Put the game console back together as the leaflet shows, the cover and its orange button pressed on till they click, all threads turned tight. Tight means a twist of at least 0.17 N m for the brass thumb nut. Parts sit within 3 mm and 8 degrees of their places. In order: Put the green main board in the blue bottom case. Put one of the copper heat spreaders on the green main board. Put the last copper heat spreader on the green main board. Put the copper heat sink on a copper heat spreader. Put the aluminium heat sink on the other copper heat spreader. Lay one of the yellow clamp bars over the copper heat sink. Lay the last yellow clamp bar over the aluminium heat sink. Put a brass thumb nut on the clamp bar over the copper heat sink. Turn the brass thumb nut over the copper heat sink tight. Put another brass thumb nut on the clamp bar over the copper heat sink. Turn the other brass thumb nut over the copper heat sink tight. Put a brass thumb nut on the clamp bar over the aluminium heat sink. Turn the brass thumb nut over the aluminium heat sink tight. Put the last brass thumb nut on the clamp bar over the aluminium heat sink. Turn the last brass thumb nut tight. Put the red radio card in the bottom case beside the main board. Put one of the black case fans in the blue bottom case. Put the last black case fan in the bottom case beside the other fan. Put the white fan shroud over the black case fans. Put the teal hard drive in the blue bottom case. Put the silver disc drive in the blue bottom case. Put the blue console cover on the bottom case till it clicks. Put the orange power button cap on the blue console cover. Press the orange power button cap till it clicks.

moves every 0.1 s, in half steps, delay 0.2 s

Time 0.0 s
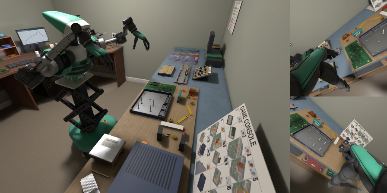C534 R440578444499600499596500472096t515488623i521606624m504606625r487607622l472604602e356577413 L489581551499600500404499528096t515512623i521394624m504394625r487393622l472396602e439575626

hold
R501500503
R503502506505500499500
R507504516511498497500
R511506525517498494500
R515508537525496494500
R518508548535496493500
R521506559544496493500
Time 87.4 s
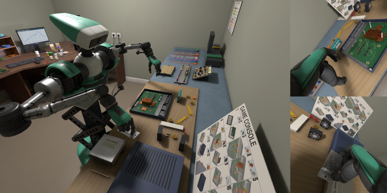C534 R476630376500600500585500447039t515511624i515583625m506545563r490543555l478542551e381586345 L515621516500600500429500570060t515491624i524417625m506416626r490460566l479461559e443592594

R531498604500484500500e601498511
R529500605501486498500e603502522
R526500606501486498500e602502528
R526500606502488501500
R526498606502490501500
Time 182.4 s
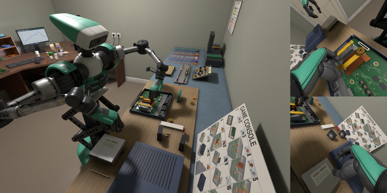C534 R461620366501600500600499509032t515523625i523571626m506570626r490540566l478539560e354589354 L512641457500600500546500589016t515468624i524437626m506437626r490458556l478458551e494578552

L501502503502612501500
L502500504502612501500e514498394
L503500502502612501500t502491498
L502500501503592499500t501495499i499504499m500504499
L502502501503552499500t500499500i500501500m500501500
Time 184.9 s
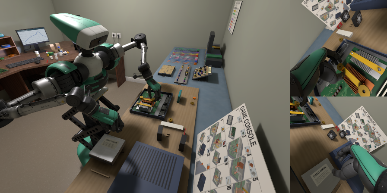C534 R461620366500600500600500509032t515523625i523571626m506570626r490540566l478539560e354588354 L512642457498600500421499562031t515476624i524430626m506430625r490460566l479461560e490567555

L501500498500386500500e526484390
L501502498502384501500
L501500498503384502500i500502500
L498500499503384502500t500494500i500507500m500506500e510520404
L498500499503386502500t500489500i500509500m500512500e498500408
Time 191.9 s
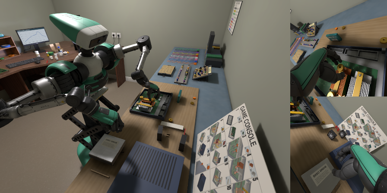C534 R461620366500600500600500509032t515523625i523571626m506570626r490540566l478539560e354588354 L512642456500600499415499447029t515475625i524431626m506430625r490460566l479461560e498566526

L498498499502462501500t501492497i499503498m500502498r500500497l500500498
Lt503487495i498505497m500503497l501500497
Lt502491498i499505499m500503499r500500497l501499497
Lt502494499r500500497
Lr500500497l501499498
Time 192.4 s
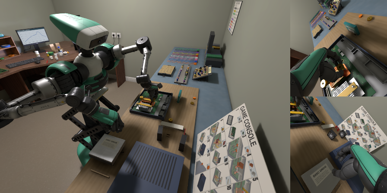C534 R461620366500600500600500509032t515523625i523571626m506570626r490540566l478539560e355589354 L512642456499600500448500414017t514468623i524436625m506437624r490460563l479461557e497565513

L499498502t502493498r500500497l500500498
Lt502492498m500503499r500500497l500500498
hold
Lr500499498l500499498
hold
L502498501
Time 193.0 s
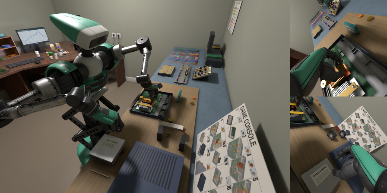C534 R461621366500600500600500509032t515523625i523571626m506570626r490540566l478539560e354588354 L512642456499600500448500415017t514469624i524436625m506437624r490460558l479460553e497565513

L502498501500512500500r499499499l500499499
L499498502500554500500
L499498502500592500500e495474555
L499498502500610500500t502491498i499505499r500499499
L499496502500614500500t501490497i499506498e489478593
L499498502498614499500t501488497i499507498m500503499r500499499
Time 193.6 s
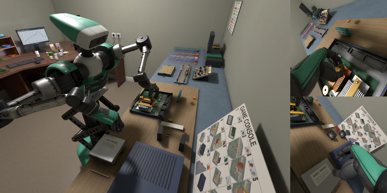C534 R461621366500600500600500509032t515523625i523571626m506570626r490540566l478539560e354588354 L512642456499600500428499430017t515469624i524436625m506438624r490458557l478458551e497563519

L499498502498612499500i499508498e480502609
L499498502500612500500
L499498502500610500500t500489497e472518599
L499498502497600501500m500504499
L499498502499592502500
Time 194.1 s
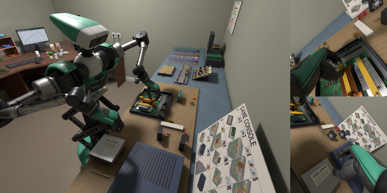C534 R461620366500600500600500509032t515523625i523571626m506570626r490540566l478539560e354588354 L512642457499600501406499534017t516468624i524436626m506438624r490457556l478458551e493561545

L499498502499584502500e484504530
L500498500499576502500e494518522
L500498500499570502500e504544516
L502500501499572502500
L501500503499576502500
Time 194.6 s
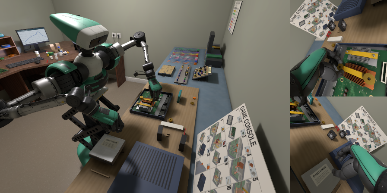C534 R461621366500600500600500509032t515523625i523571626m506570626r490540566l478539560e354588354 L512642457500600501461499592016t515468624i524435626m506437625r490457556l478458551e488565558

L499498502499580502500
L500500500499590502500
L500500500500602500500e533532440
L499500502500612500500
L499500502500614500500e533516408
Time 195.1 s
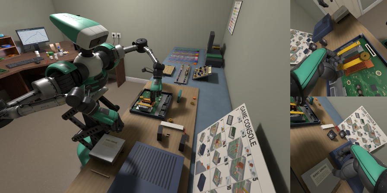C534 R461621366500600500600500509032t515523625i523571626m506570626r490540566l478539560e354588354 L512642457499600501521500598016t515468624i524436626m506437625r490457556l478458551e493577555

L498500499500614500500
L497500501500614500500e520504396
L499500502502614501500
L499498502503614499500t501489497i499506498m500504498e504496403
L499498502501586498500t500495499i500503499m500502499
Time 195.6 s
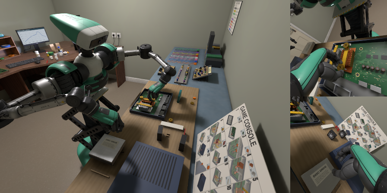C534 R461621366500600500600500509032t515523625i523571626m506570626r490540566l478539560e355589354 L512642456499600499597501525016t515469624i524436626m506438625r490457556l478458551e500582532

L499500502501542498500t501500500i500499500m500499500
L501500503501484498500t500501500i500499500
L501500503503430499500t500501500i500498500m500498500e499500548
L502500504501398498500t500501500i500498500m500497500
L502500504500386500500t500503500i500496500m500496500e491498602
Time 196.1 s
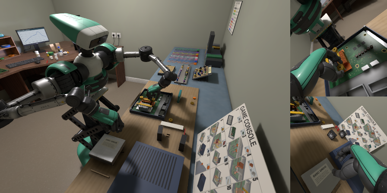C534 R461621366500600500600500509032t515523625i523571626m506570626r490540566l478539560e355588354 L512642456498600499595501468019t515470625i524435626m506437625r490457556l478458551e501582519

L500500504500384500500t500505500i500495500m500494500r500502503l500500502
L499498502500384500500i500497500m501494500r500502506l501502505e475486606
L499496502498384499500m501498501r500502506l500501503
L499496502498384499500t501501500r500500502l500502505e463472590
L497498501496394500500m500501500r500500502
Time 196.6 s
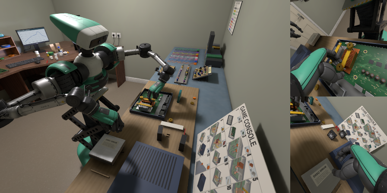C534 R461621366500600500600500509032t515523625i523571626m506570626r490540566l478539560e354588354 L512642457499600501583500555029t514475625i524430626m506431625r490459558l478458552e498581542

L498496499496406500500r500500502l501501503e469454549
L498498499498414499500
L498496499498422499500r500500502l501500501
L496498500498428499500r500500502e487470511
L496498500498430499500r500500502e496498507
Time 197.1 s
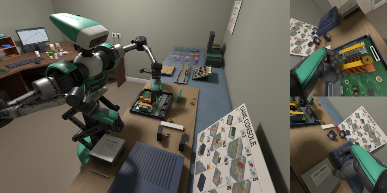C534 R461620366500600500600500509032t515523625i523571626m506570626r490540566l478539560e354588354 L512642457499600501497499600031t515476625i524430626m506430625r490460564l479461559e490571558

L498498499500424500500
L501498498500418500500
L499498497498412499500
L499498497500402500500
L499498497500392500500e533488413
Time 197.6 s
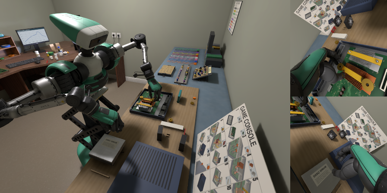C534 R461620366500600500600500509032t515523625i523571626m506570626r490540566l478539560e354588354 L512642457498600501435499576031t515476625i524430626m506430625r490460566l479461559e489568557

L499500497503386499500
L499500497503386499500e529490385
L499500497502386501500
L498500499502386501500t500496500i500504500m500503500e513510396
L497502501503386502500t500491500i500510500m500508500e504504403
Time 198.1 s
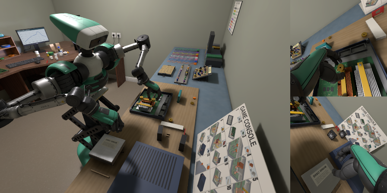C534 R461621366500600500600500509032t515523625i523571626m506570626r490540566l478539560e354588354 L512642457499600499400499501031t515476625i524430626m506430625r490460566l479461559e497566536

L498500499503394502500t500496500i500504500m500503500e494486413
L498500499503430502500t500494498i499502499m500501499r500500499l500500499
L498498499502472501500t501491497i499502498m500502498r500500497l500500498
Lt501488496i499504498m500504498l501500497
L498498503t501490497r500500497
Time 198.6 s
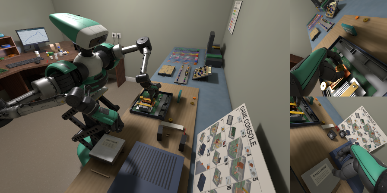C534 R461620366500600500600500509032t515523625i523571626m506570626r490540566l478539560e354588354 L512642456500600500443499418021t515472625i524437626m506435625r490460566l479461559e497566514

L499498502500508500500t501490497i499504499m500504499r500500497l501499497
L499498502500546500500r500500497e498484522
L500498504500586500500r500500497l500500498
L500498504500608500500r500499497l500500498e494474578
L500498504500612500500t499490497l500500498
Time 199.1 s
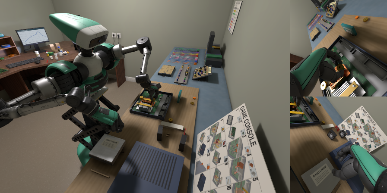C534 R461621366500600500600500509032t515523625i523571626m506570626r490540566l478539560e354588354 L512642456499600500437500423017t516469623i523437624m507436624r490460561l479460555e497565516

L500498504500614500500t498489497r500499498l500499498e486490603
L500498504500614500500
L500498504500614500500e474512610
L500498504500612500500r499499499l500499499
L502498504498604499500e471518580
